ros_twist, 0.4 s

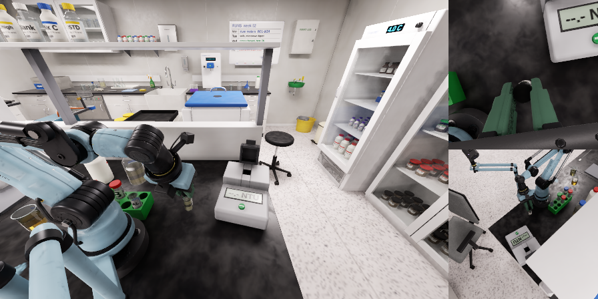R 193 -91 174, 34 22 -92, 53 -85 0, 22. Camera 63 -376 489, 60 61 -52, 71 -70 0

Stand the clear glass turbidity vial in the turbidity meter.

twist: {linear: {x: 0.230, y: -0.017, z: 0.034}, angular: {x: 0.00, y: -0.01, z: -0.42}}
gripper: {position: 0.017}
